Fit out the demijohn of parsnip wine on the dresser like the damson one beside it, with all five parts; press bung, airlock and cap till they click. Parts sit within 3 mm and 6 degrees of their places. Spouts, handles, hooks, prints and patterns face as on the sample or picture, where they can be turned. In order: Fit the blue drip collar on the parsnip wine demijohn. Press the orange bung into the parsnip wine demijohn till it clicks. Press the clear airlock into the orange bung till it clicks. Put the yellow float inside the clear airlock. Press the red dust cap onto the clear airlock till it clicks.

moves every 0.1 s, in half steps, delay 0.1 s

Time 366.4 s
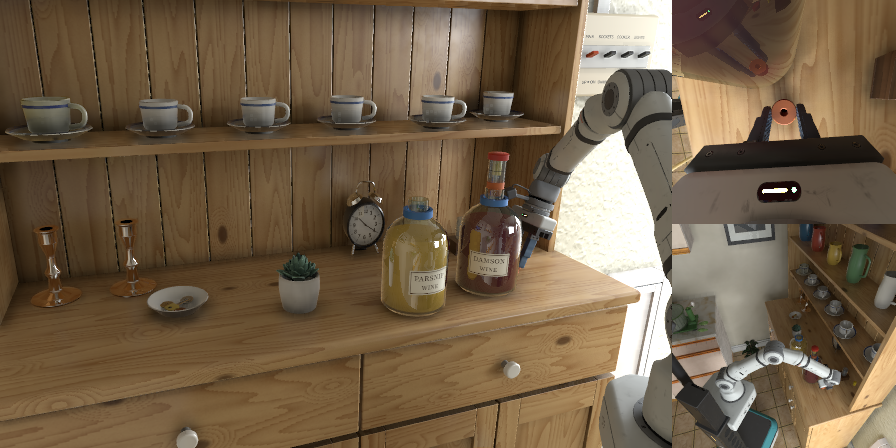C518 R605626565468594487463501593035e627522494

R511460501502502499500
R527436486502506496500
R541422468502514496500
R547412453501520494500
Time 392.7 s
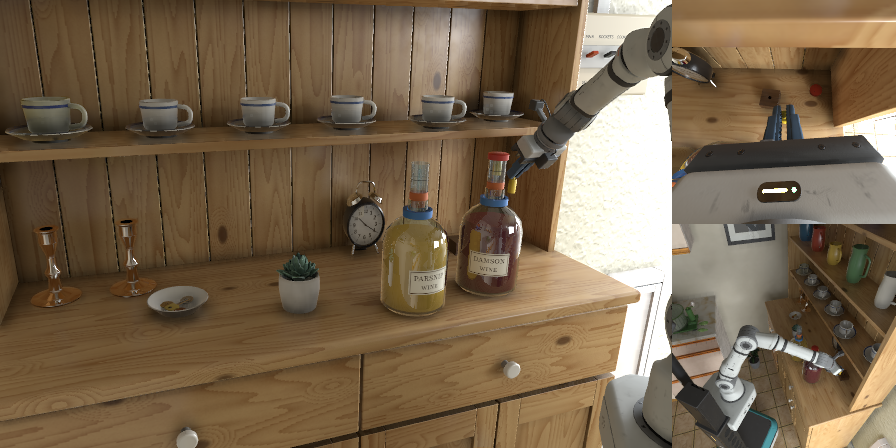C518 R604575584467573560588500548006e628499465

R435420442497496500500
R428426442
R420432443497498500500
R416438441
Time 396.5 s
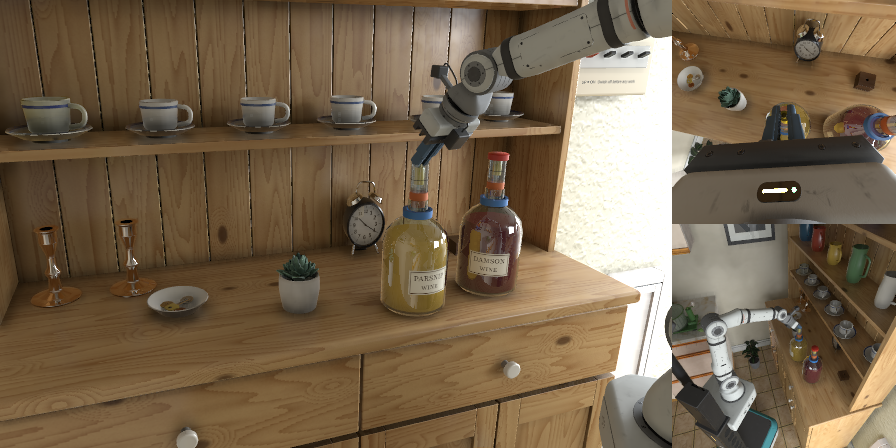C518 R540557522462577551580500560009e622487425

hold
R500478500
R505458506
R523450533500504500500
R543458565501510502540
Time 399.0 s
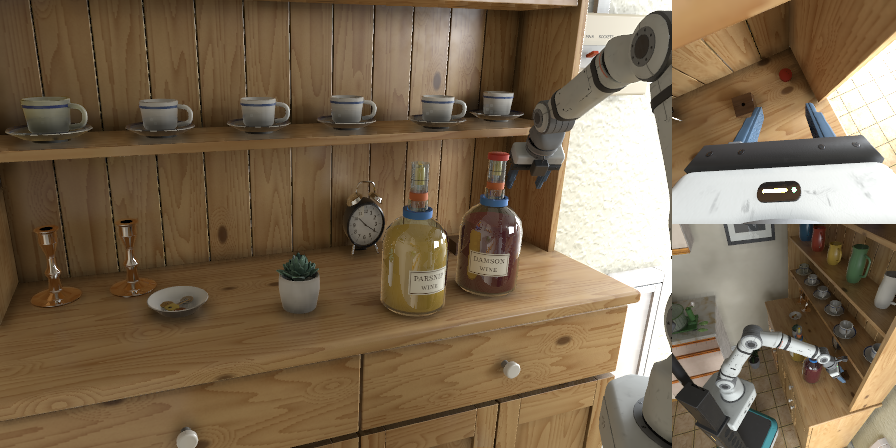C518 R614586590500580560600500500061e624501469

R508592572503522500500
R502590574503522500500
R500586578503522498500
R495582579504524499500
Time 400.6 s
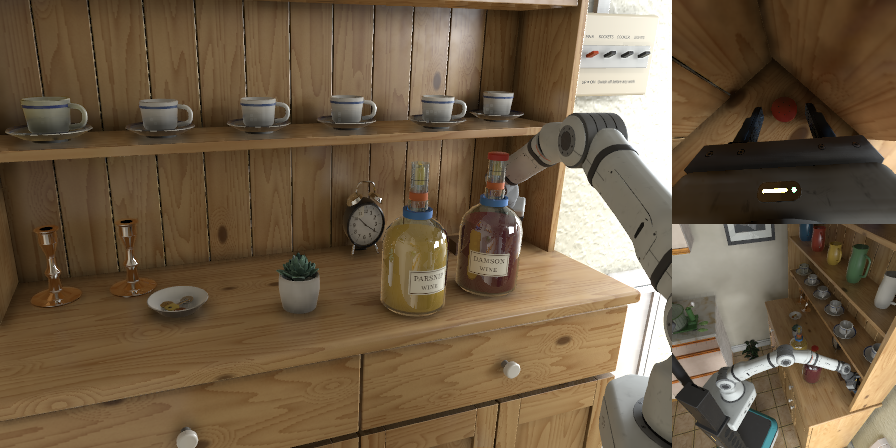C518 R614624625521577560594500467061e616542505

R506532518
R505522514
hold
hold
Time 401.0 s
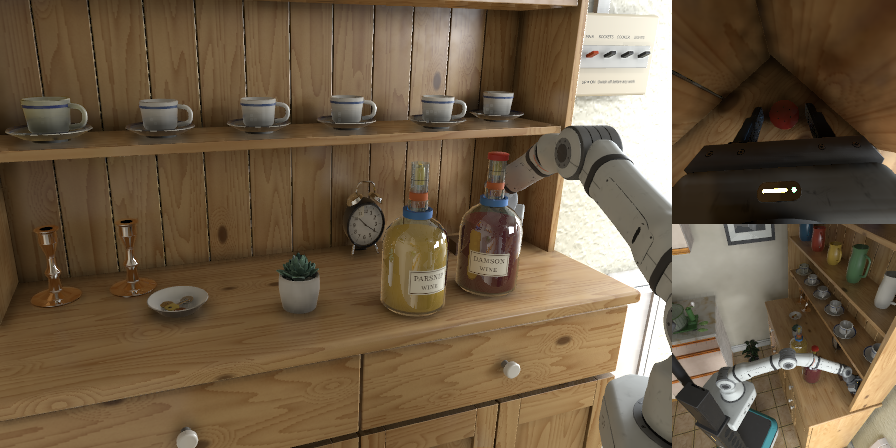C518 R615630628521577560594500467061e616548508

hold
R500500500500500500472
hold
hold
hold
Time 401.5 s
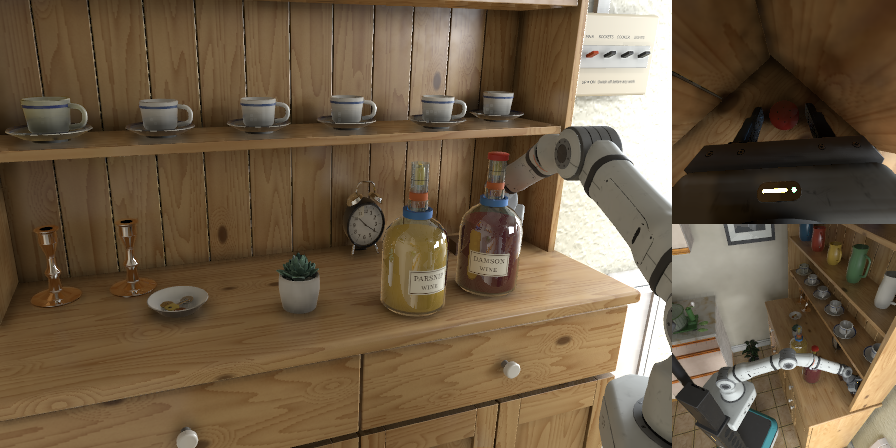C518 R615630628521577560594500467056e616548509

hold
hold
hold
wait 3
R497480490
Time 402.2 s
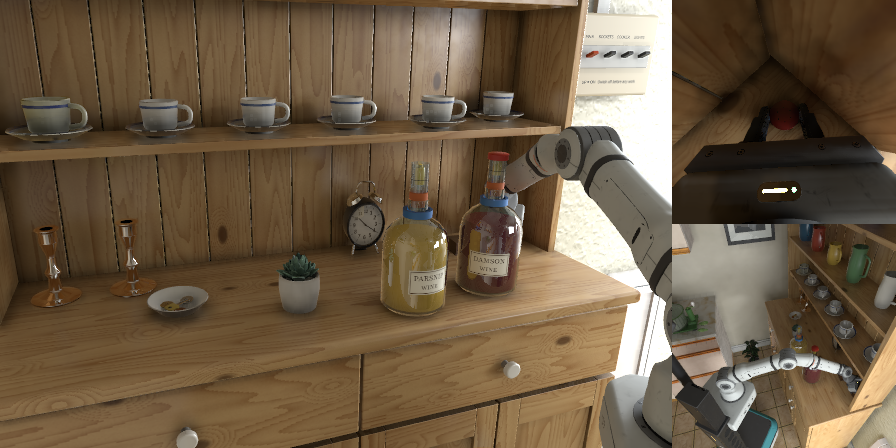C518 R615630628521577560594500467042e616548509

R494460476500498500500
R496434455499486498500
R502424438497474500500
R508414428496464501500
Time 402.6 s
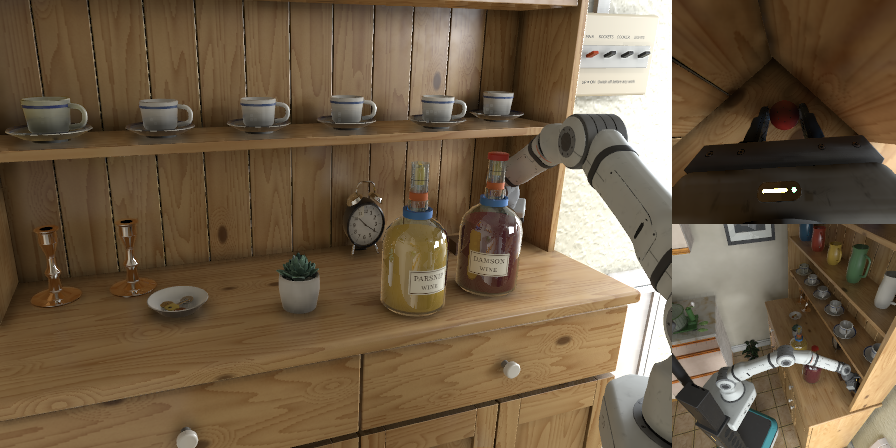C518 R614623624519577561595500470042e616539505

R509410423496462501500
R504408424496460501500
R503406425497462500500
R498404426497462500500
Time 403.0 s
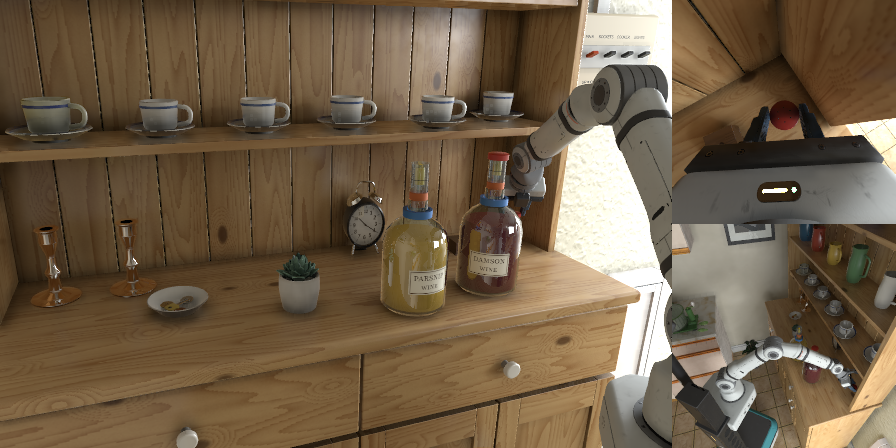C518 R615605609504578562600500495042e622518490

R495404425497464500500
R489402427498466501500
R486400430498470501500
R479400433500472500500
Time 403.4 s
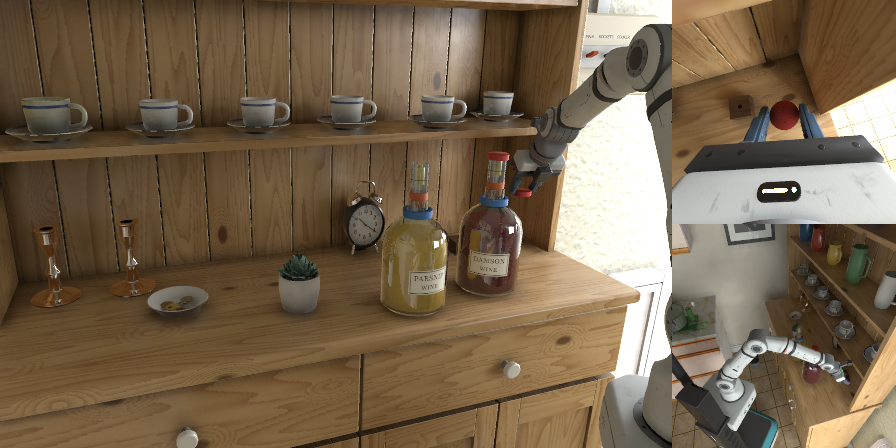C518 R615586594489579560598499519042e627504473

R472400434500474500500
R460404435501478502500
R453406435501482502500
R440412438501486502500
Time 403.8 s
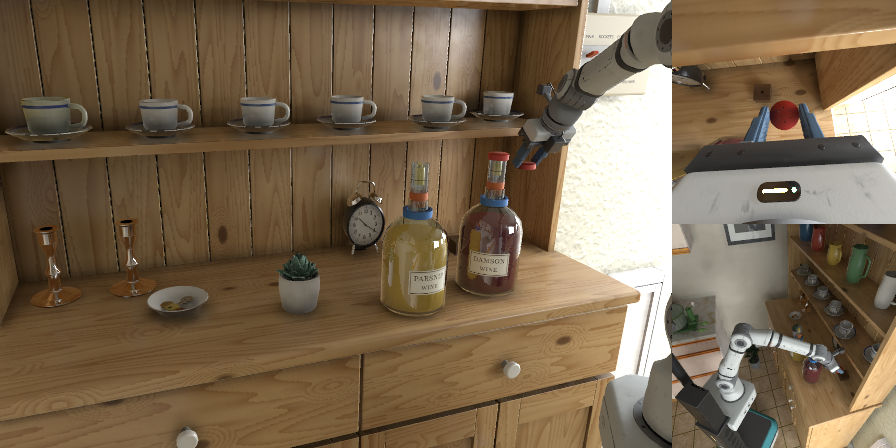C518 R610566580478578558593500536042e627495457

R431420440502490503500
R419434441504494502500
R411446440504496502500
R404458440
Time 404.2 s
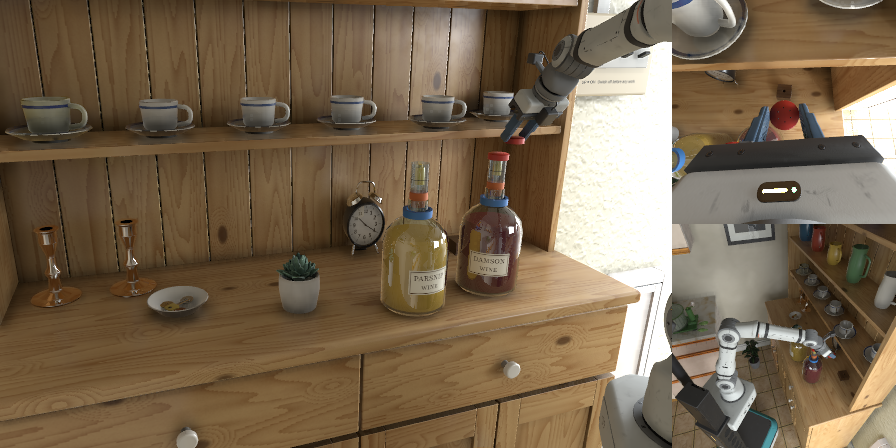C518 R596550568473577558590500543042e626490443

R400472439501498502500
R400484436501498502500
R399494431501496502500
R402504429501492502500
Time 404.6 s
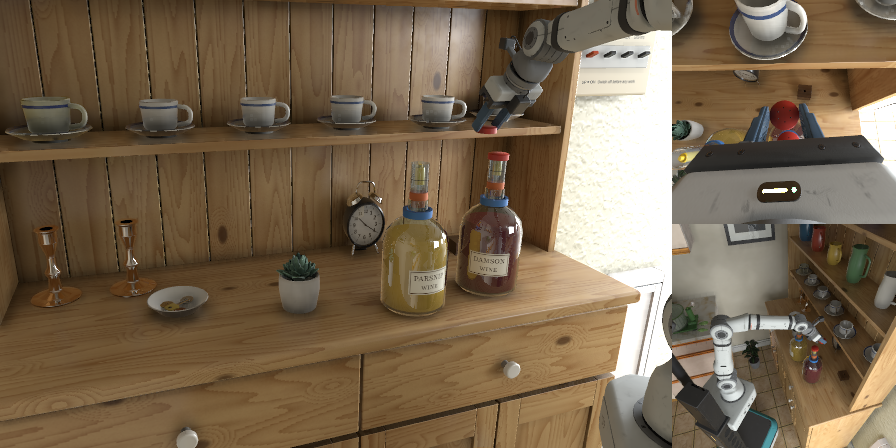C518 R577544555472576559590500544042e624488434

R404510425498490501500
R409516421498488501500
R412520419497486500500
R416524418497484500500
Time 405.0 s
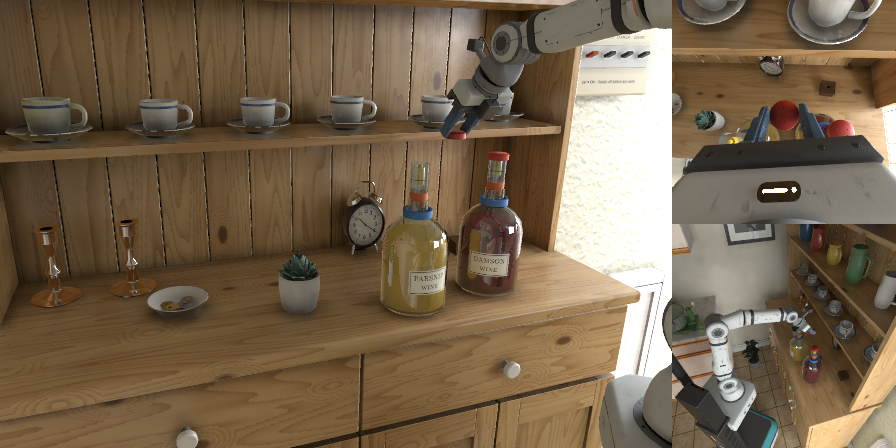C518 R558546540468576557587500549042e623487427

R423524423496484498500
R442522438497486500500
R461514457497490500500
R483508478
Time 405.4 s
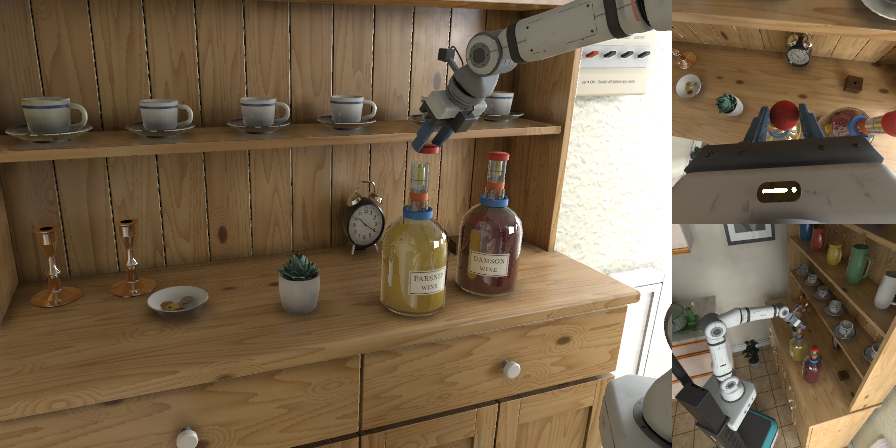C518 R543550524463577553582500558042e623487424

R494502492500498500500
hold
hold
hold
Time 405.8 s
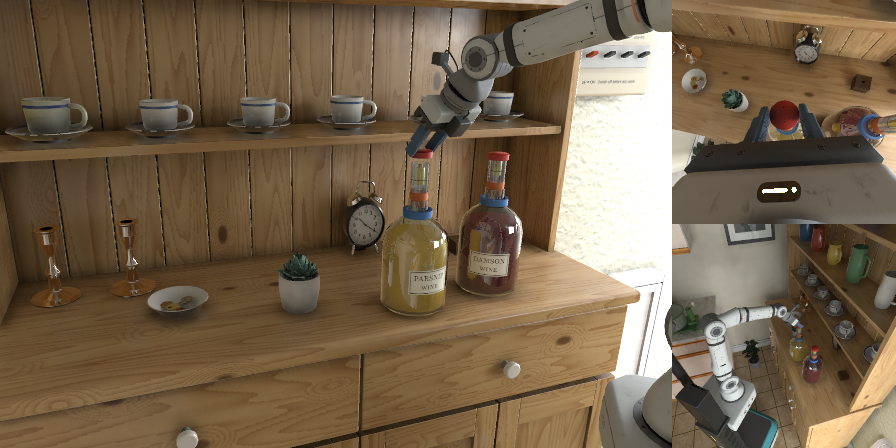C518 R540551521462577551580500560042e623487424

R502506499512500509500
R505512496523500517500
R505516494523500517500
R502512496513500510500
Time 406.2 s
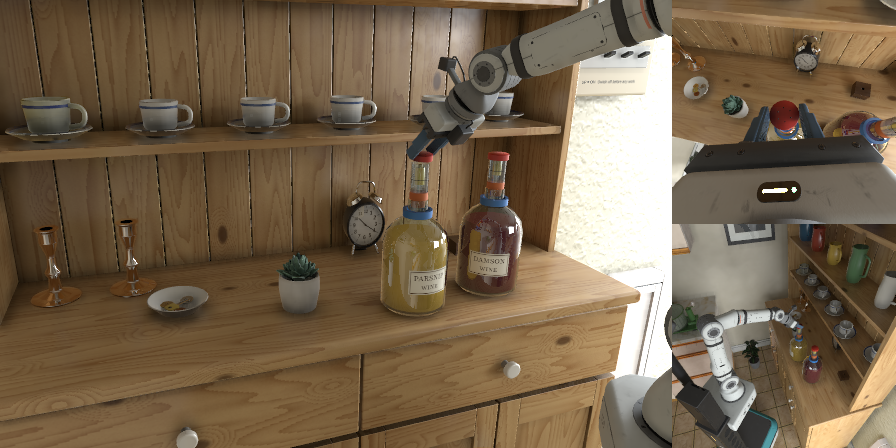C518 R541553521457569558580500560042e625487421

R494510505
R492506509495500496500
R495506506483500488500
R498508504475500481500
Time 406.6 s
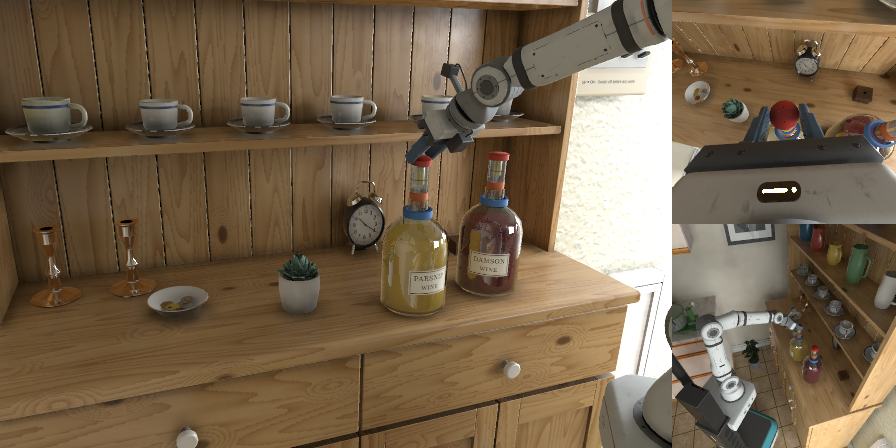C518 R540555522456568559580500559042e626487421

R498506501481498485500
hold
R502500499497500500500
hold
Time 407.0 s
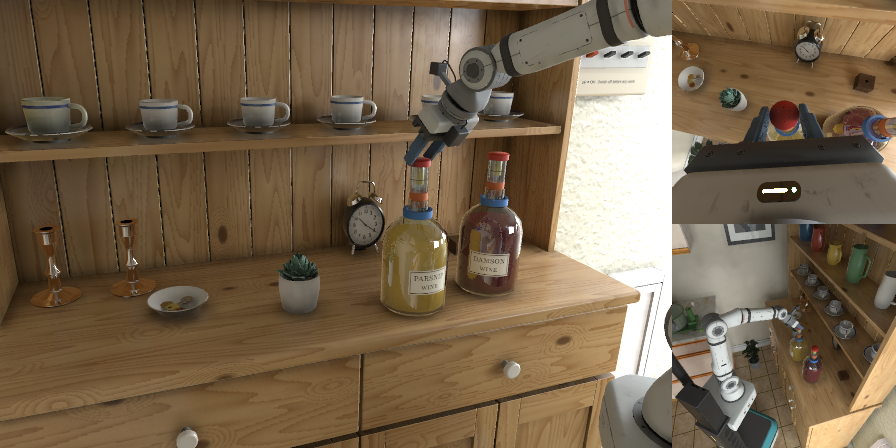C518 R540556522462577551580500560042e622487425

hold
R500500500
hold
hold
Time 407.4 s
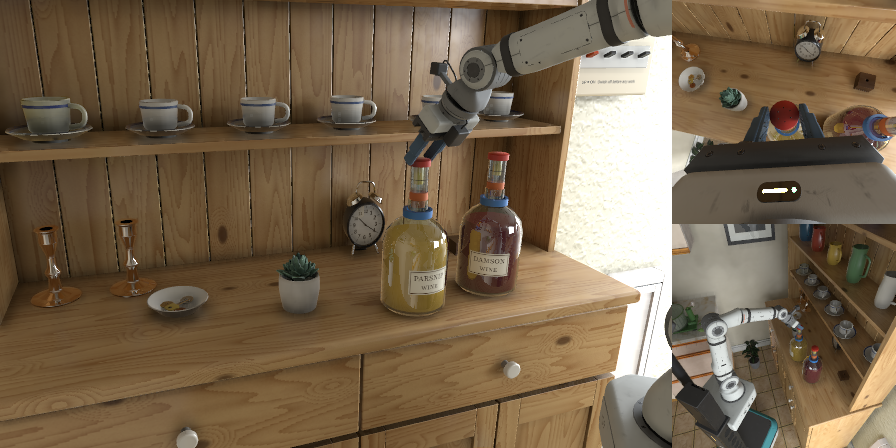C518 R540556522462577551580500560042e622487425

R500506500
R502516499499500498500
R502526499496500495500
R500532500495500494500
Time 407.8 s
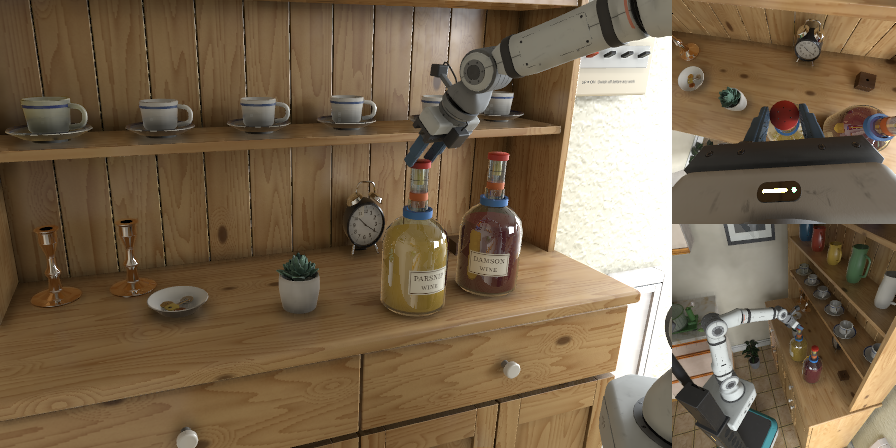C518 R540557522462577551580500560042e622487425

R500540503492500493500
R500548503
R500552503491500492500
hold
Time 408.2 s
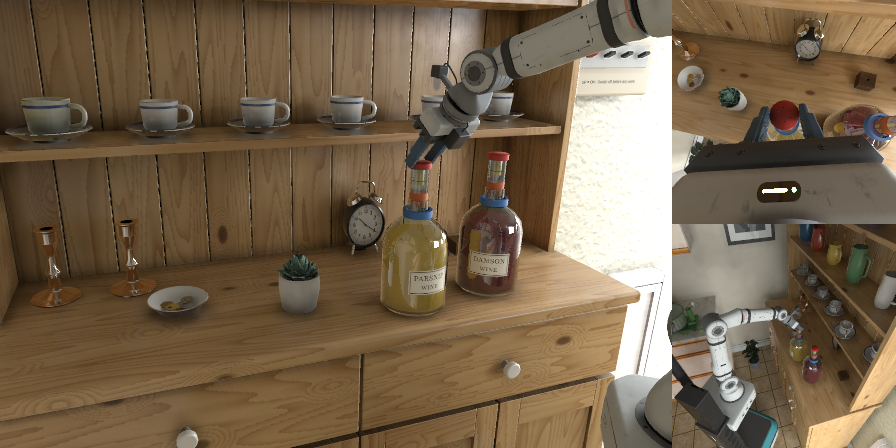C518 R540557522462577551580500560042e621487426

hold
hold
R498534501494500495500
R498520501498500497500
R498508501499500498500
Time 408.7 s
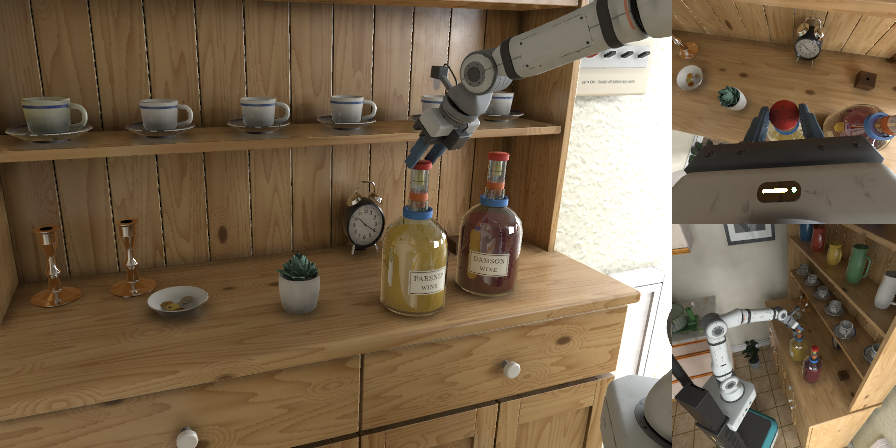C518 R540557522462577551580500560042e621487426

R498498501500500500500
R498496501
hold
R500496500
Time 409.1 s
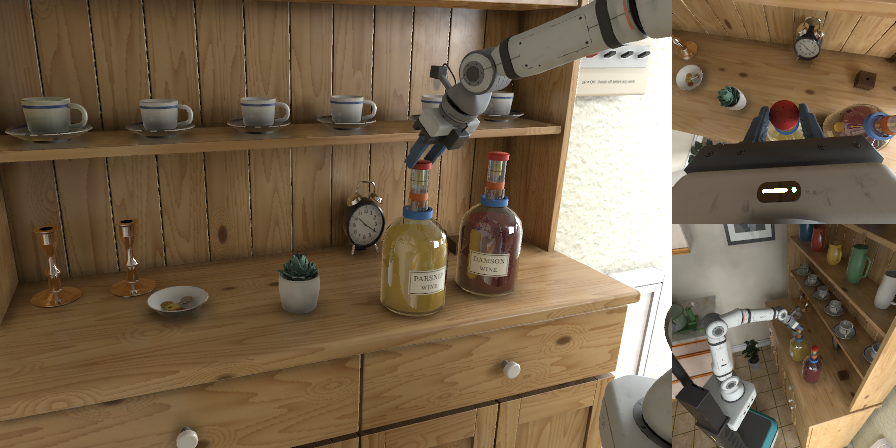C518 R540557522462578550580500560042e622487425

hold
hold
R500496500501500502513
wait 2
R502498499
hold
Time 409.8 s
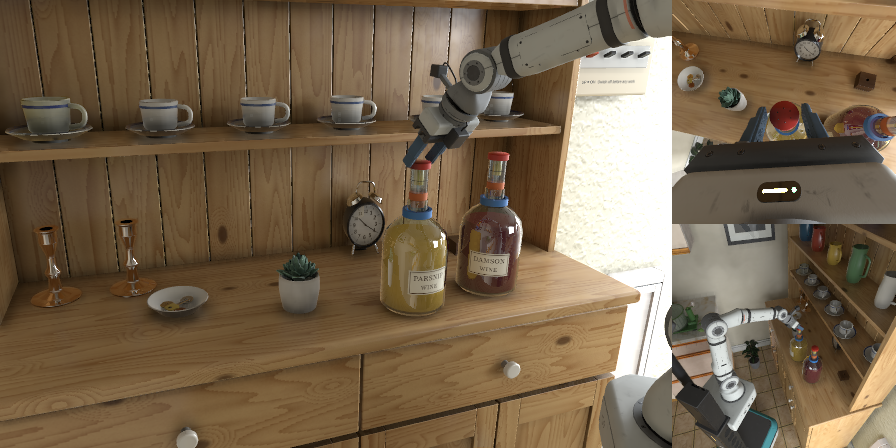C518 R540557522462577551580500560054e622487425

hold
hold
hold
R500476500
R503450498
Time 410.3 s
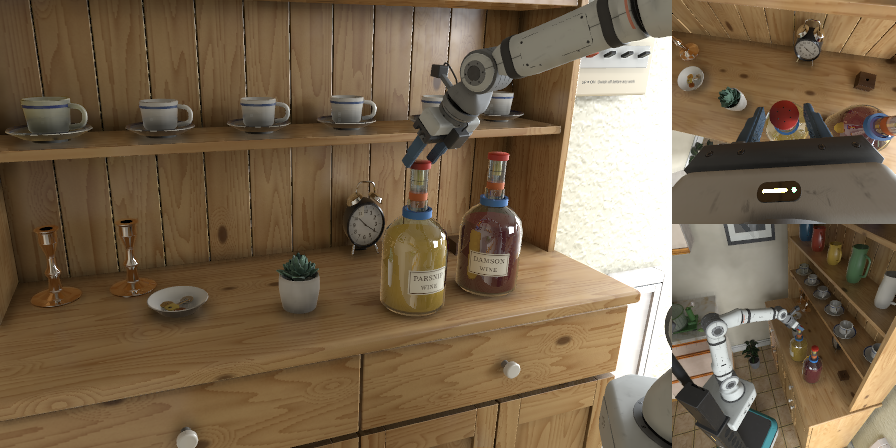C518 R540557522462577551580500560055e622487425

R517434479
R534438459
R549454439
R554472436
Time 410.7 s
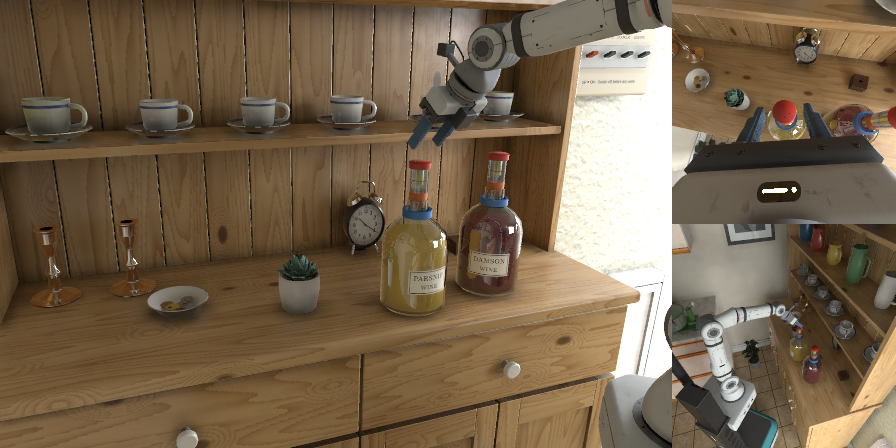C518 R543546518462577551580500560055e627487420

R546486445
R531490461
R515496481
hold
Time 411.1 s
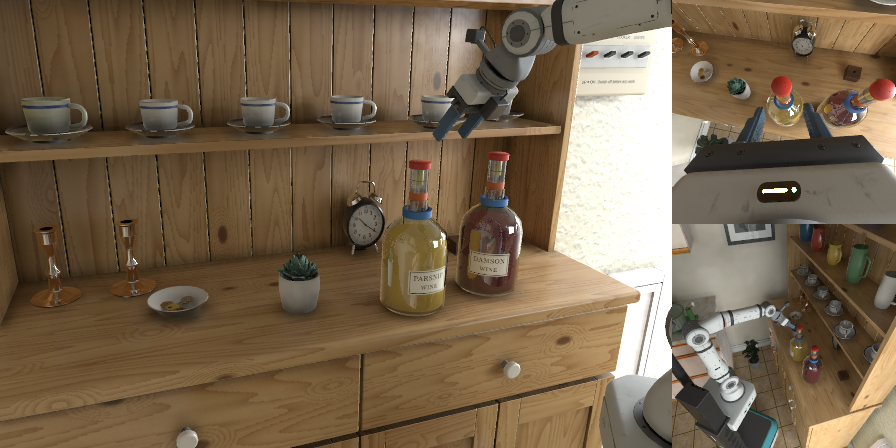C518 R553542507462577551580500560055e637487409

hold
hold
hold
hold
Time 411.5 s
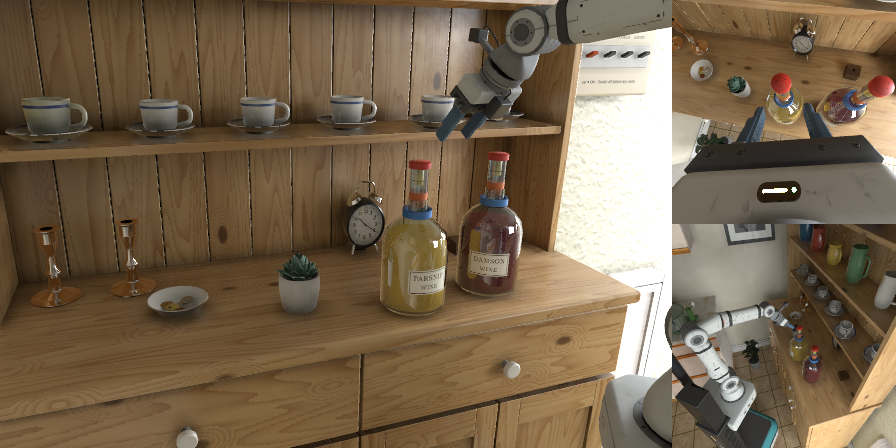C518 R553542506462577551580500560055e637487408

hold
hold
hold
hold
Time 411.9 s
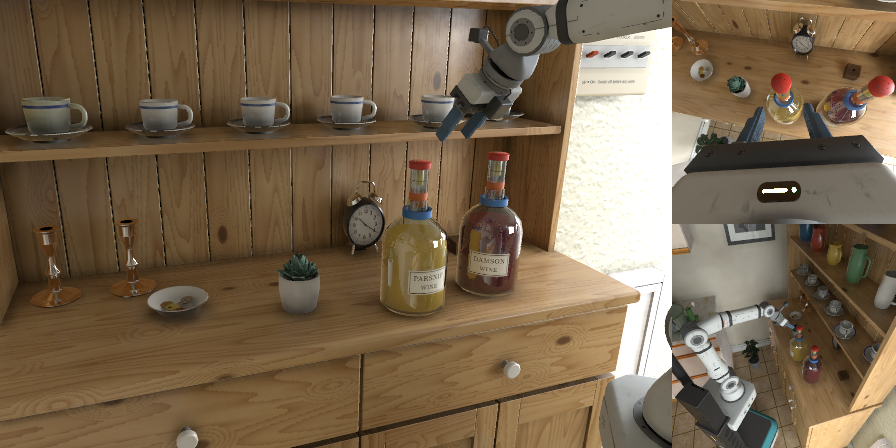C518 R553542506462577551580500560055e637487408

hold
hold
hold
hold
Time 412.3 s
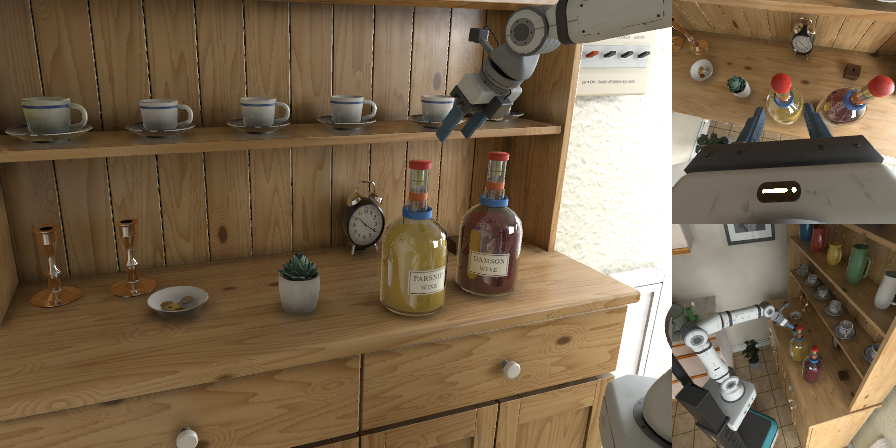C518 R553542506462577551580500560055e637487408

done
